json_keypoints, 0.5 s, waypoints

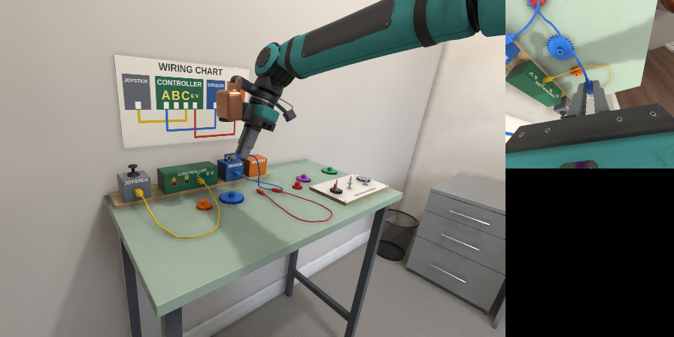R 678 200 161, -4 37 -93, -100 -7 1, 14. Camera 130 471 328, 83 -46 -32, -46 -88 7
{"arm": {"points": [681.7, 155.9, 272.5, 694.5, 200.9, 160.7, 660.5, 198.6, 161.1]}}

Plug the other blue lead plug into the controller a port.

{"arm": {"points": [683.1, 266.2, 252.6, 724.2, 288.3, 141.6, 711.2, 303.5, 141.6]}}
